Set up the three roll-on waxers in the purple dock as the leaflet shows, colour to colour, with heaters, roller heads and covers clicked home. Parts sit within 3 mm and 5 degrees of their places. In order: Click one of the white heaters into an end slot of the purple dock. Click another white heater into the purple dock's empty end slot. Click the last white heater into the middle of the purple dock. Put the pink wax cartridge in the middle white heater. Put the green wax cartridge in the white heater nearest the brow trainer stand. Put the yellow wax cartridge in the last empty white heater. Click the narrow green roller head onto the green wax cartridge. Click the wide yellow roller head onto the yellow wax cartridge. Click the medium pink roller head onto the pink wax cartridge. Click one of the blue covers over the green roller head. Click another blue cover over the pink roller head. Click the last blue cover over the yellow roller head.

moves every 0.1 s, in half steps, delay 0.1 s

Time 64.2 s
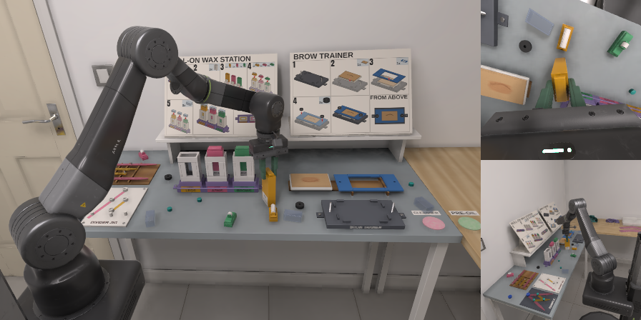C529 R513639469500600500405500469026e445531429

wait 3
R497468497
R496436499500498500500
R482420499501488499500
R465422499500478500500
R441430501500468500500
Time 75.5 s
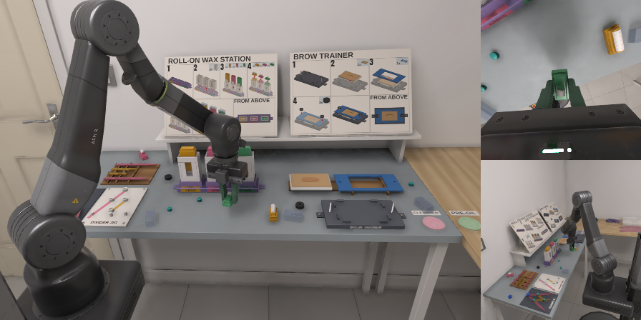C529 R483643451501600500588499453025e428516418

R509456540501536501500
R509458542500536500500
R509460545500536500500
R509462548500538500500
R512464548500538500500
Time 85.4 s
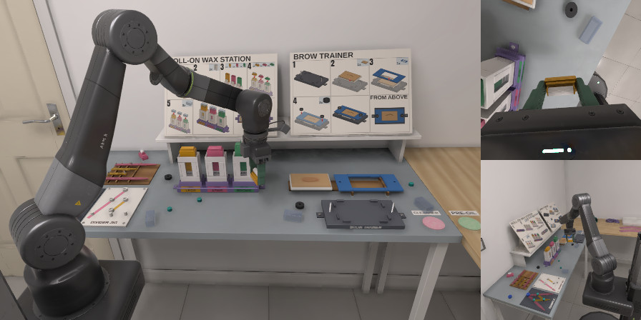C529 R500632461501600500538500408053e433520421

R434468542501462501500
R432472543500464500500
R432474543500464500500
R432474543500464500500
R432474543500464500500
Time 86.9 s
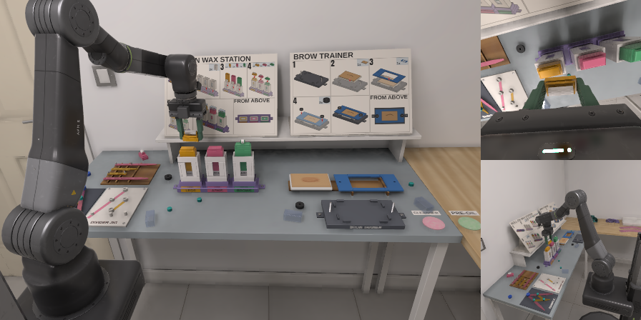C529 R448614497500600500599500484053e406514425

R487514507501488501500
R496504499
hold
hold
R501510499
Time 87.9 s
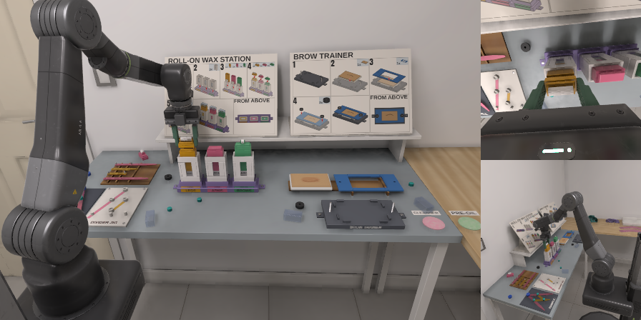C529 R446622498500600499600500492053e407516429

R500516497
R499520499
R499522499
R499524499
hold
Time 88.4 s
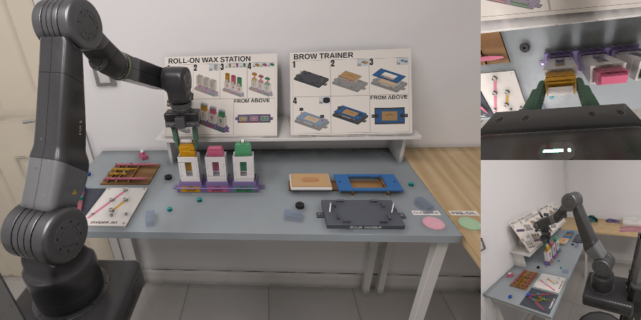C529 R446624498500600500600499492053e407516430

hold
R500508497
R500500497
hold
hold
R499500499500500500513
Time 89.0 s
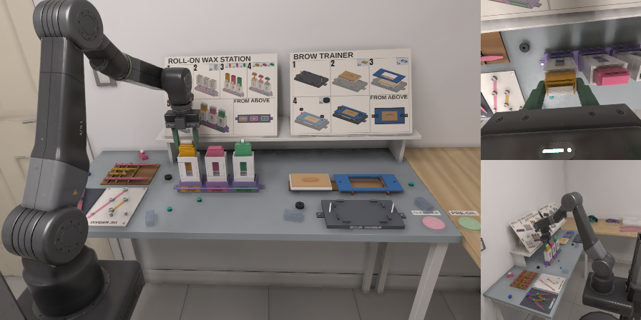C529 R446624498500600500600500492053e407516430

hold
hold
hold
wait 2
R500492497
R500470497
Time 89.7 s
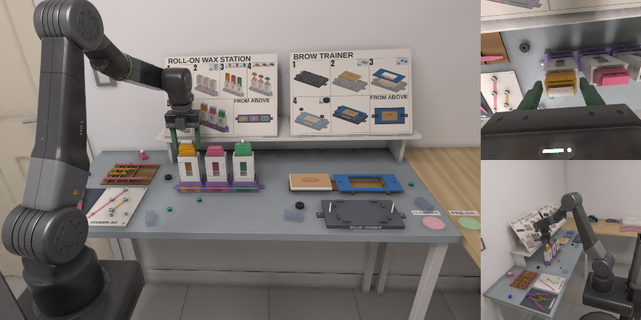C529 R446624498500600499600500492066e407516430

R499446499
R490436499503498500500
R477442503504494499500
R449458512506490500500
R422476519506486500500
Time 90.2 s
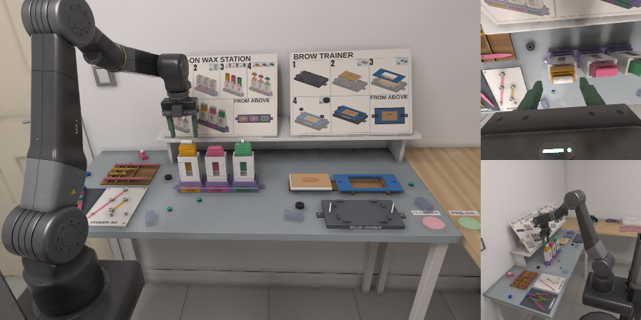C529 R443611499501600502600500495066e403512423

R405494525508482500500
R400508531508482500500
R403518536510482501500
R407526543509482503500
R411530547509482503500
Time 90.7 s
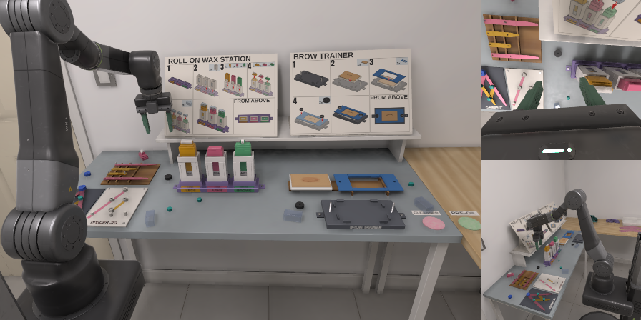C529 R421612506500600508600499509066e395511423

R416532554509482503500
R421532560510482501500
R427534569510482501500
R436536574510482504500
R444536580510482504500
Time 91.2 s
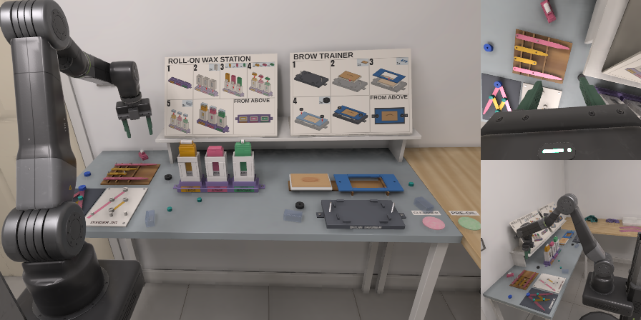C529 R399620522497599515597499525066e388517433

R454536587510482504500
R463538589510482504500
R472544591510482504500
R481548588510482504500
R489556582509482506500
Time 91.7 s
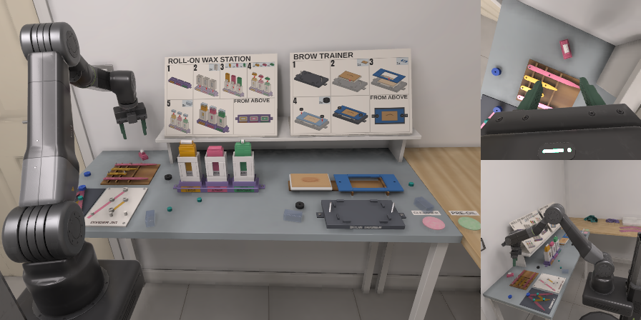C529 R386631546490597522591500541066e384530451

R496562575507484504500
R500560551507486504500
R502550527506490503500
R503528508504494501500
hold
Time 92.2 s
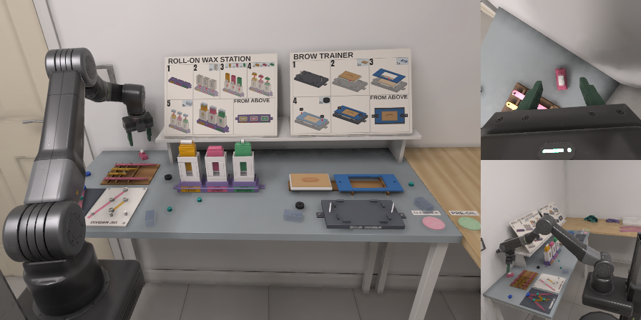C529 R384648562484595526584500554066e384547466

hold
hold
hold
hold
R504498499
hold
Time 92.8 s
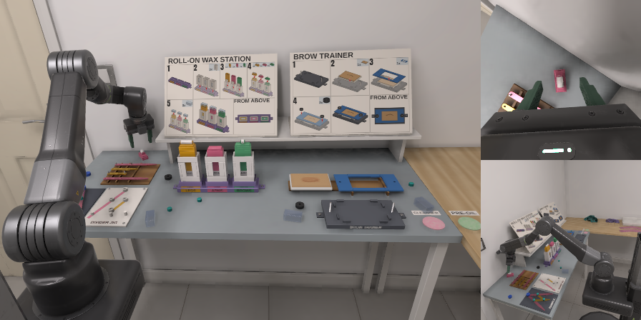C529 R385648562483595526584500554066e384547466

hold
hold
R500498497501500501472
hold
R501498499
hold
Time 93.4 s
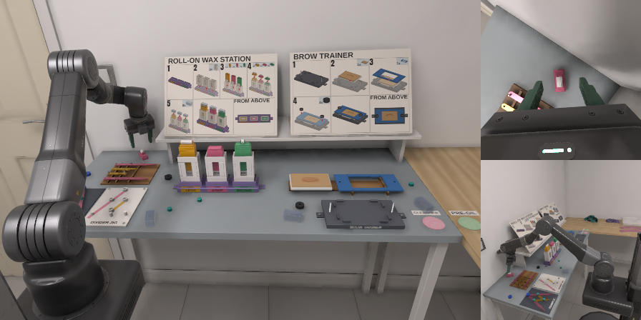C529 R385648562483595527584500554053e385547466

hold
hold
R499502496
R496510493
R494532494
R496564496
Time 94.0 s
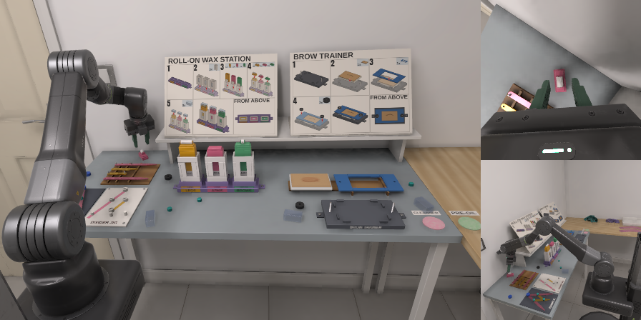C529 R385649562483595527584500554038e384547466

R500570497
R500546497
R501518499
hold
hold
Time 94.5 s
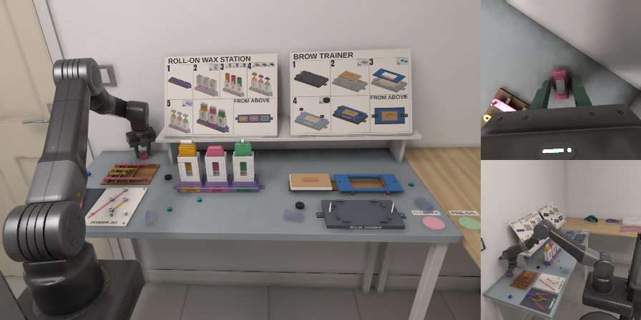C529 R384662562483595526584500554038e384553470

R500498497
hold
R500498497500498500462
hold
hold
hold
